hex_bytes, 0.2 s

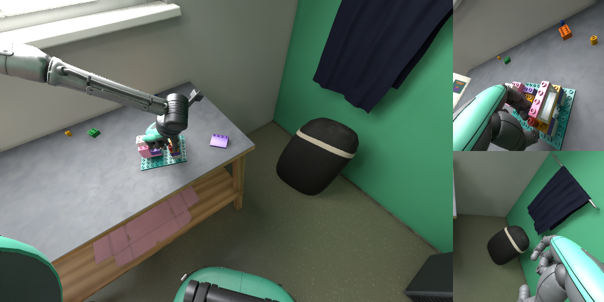R 351 153 137, 0 100 1, 21 -1 98, 28, tips 16 17 107, 16 76 108, 7 43 74, -10 40 66, -22 40 59. L -207 437 366, -1 100 2, 88 2 -47, 21, tips 15 -28 125, 24 -65 126, 6 -65 125, -10 -41 63, -22 -40 57. Base. Head 12 40. Camera 509, -4 79 61, 100 4 0

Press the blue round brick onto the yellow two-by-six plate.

800800800800800800B61800800800800800800800800800800800800800800800800800800800800800C7780080080080080080080D80280D8008008007FA7FE80E800800800800800
